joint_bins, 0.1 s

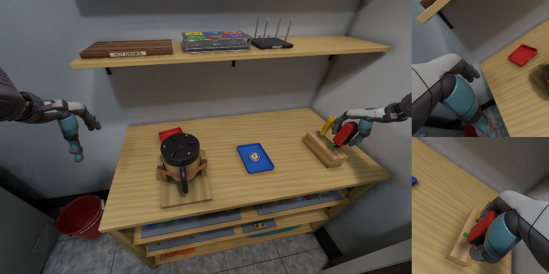R joints 135 96 -117 97 87 -48 2, 603 -692 161, -2 1 -100, 100 0 -2, 59, tips 21 20 153, 29 99 155, 6 99 154. L joints 115 73 -85 129 62 -74 60, 631 292 275, 0 0 -100, -100 0 0, 119, tips 22 14 152, 30 -130 154, 6 -130 154. Torso joints 471. Base. Head -10 42. Camera 203 -14 619, 73 -13 -67, -17 -99 0

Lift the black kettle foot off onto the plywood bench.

128 128 128 128 128 128 128 117 128 128 128 128 127 128 128 128 128 128 128 128 128 128 128 128 255 128 128 128 128 128 128 128 128 128 128 128 128 128 128 128
